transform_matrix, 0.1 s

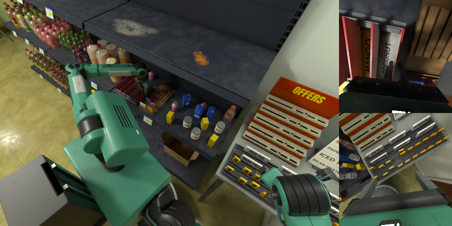R 357 -409 372, 41 -9 -91, -21 -98 0, 110. L 506 467 35, -1 0 -100, 16 -99 0, 14. Base. Camera 39 -248 916, 43 41 -81, 71 -70 2
right matrix: 0.889 -0.209 0.409 0.357 -0.189 -0.978 -0.088 -0.409 0.418 0.001 -0.908 0.372; gripper: 0.110
left matrix: 0.987 0.161 -0.007 0.506 0.161 -0.987 0.000 0.467 -0.007 -0.001 -1.000 0.035; gripper: 0.014
base: 0.000 0.000 0.000

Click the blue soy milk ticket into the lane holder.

right matrix: 0.888 -0.209 0.409 0.357 -0.190 -0.978 -0.087 -0.409 0.418 0.000 -0.908 0.372
left matrix: 0.987 0.161 -0.006 0.505 0.161 -0.987 -0.001 0.468 -0.007 0.000 -1.000 0.040
